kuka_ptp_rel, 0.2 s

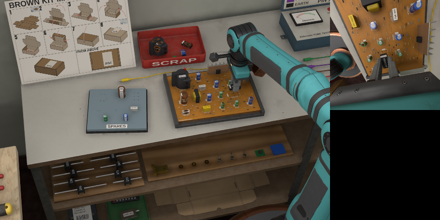R joints -13 -10 119 0 71 102, 528 111 871, 0 1 -100, 100 3 0, 17. Camera -687 559 2287, 62 -10 -77, -16 -99 1

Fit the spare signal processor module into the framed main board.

PTP_REL {A1 0.10, A2 0.02, A3 0.20, A4 0.00, A5 -0.23, A6 -0.09}
GRIP(0.0)
